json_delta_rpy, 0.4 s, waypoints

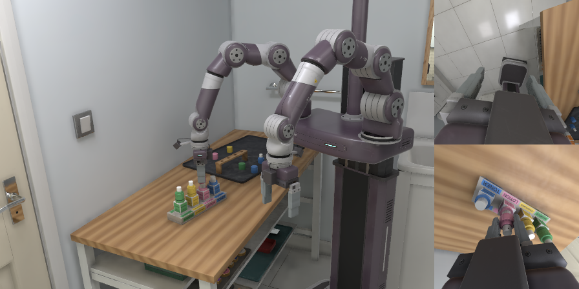R 430 -313 121, 1 0 -100, 57 82 1, 31. L 482 173 212, 0 0 -100, 0 -100 0, 94. Base. Camera 1182 909 742, -53 -78 -32, -82 58 -5

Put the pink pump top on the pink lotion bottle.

{"right": {"position": {"x": -0.6, "y": 0.2, "z": -10.5}, "rotation": {"roll": -0.1, "pitch": 0.4, "yaw": -14.5}, "grip": 0.22}, "left": {"position": {"x": 1.1, "y": -0.5, "z": -0.5}}, "base": {"forward": 0.0, "left": 0.1, "turn_left": 0.0}}
